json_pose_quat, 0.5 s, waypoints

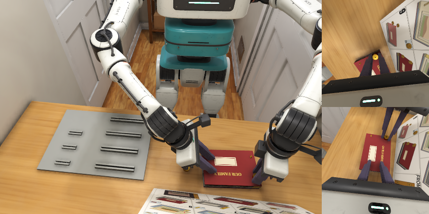R 576 44 43, -2 58 -82, 100 4 0, 34. L 606 182 42, 0 0 -100, 96 -27 0, 21. Base. Camera 902 -75 686, -65 -7 -76, -8 100 -2
{"right": {"position": [0.576, 0.044, 0.043], "rotation": [0.218, -0.660, -0.688, -0.211], "gripper": 0.034}, "left": {"position": [0.606, 0.182, 0.042], "rotation": [0.001, -0.796, -0.606, -0.001], "gripper": 0.021}, "base": [0.000, 0.000, 0.000]}

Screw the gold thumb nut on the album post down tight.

{"right": {"position": [0.576, 0.044, 0.041], "rotation": [0.217, -0.660, -0.688, -0.210]}, "left": {"position": [0.606, 0.181, 0.042], "rotation": [0.003, -0.995, -0.097, 0.000], "gripper": 0.012}}
